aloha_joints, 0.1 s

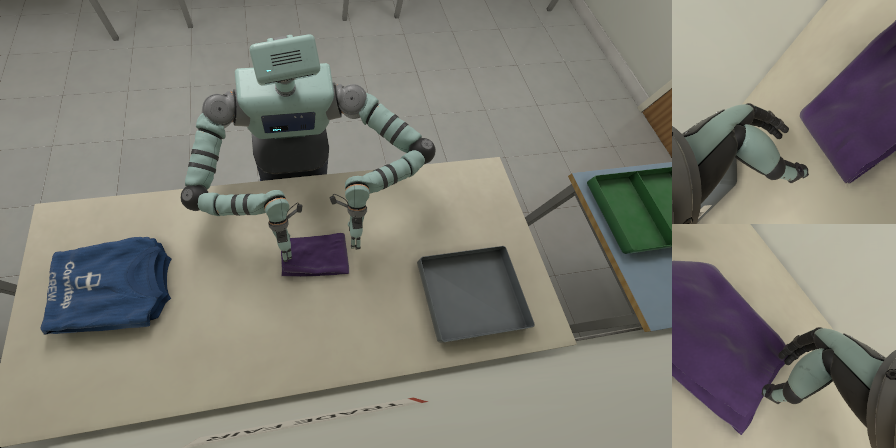R joints 72 39 -53 109 74 -114 108, 551 -60 60, 0 0 -100, 100 2 0, 42, tips 13 12 104, 17 67 105, 4 67 105. L joints 76 65 -58 118 80 -95 100, 547 176 88, 0 0 -100, -100 0 0, 51, tips 13 -7 105, 18 -71 106, 3 -72 105. Torso joints 166. Base. Camera 955 -18 1202, -39 12 -92, 15 99 6
[1.321, 1.134, -1.007, 2.068, 1.390, -1.666, 1.752, 0.64, 0.013, -0.007, 0.105, 0.018, -0.071, 0.106, 0.003, -0.072, 0.105, 1.265, 0.675, -0.921, 1.896, 1.294, -1.986, 1.883, 0.52, 0.013, 0.012, 0.104, 0.017, 0.067, 0.105, 0.004, 0.067, 0.105, 0.166, 0.000, 0.000, 0.000]

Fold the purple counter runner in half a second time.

[1.321, 1.134, -1.007, 2.068, 1.390, -1.666, 1.752, 0.64, 0.013, -0.008, 0.105, 0.018, -0.071, 0.106, 0.003, -0.072, 0.105, 1.279, 0.675, -0.909, 1.874, 1.303, -1.968, 1.840, 0.64, 0.013, 0.005, 0.104, 0.017, 0.073, 0.105, 0.004, 0.073, 0.105, 0.166, 0.000, 0.000, 0.000]
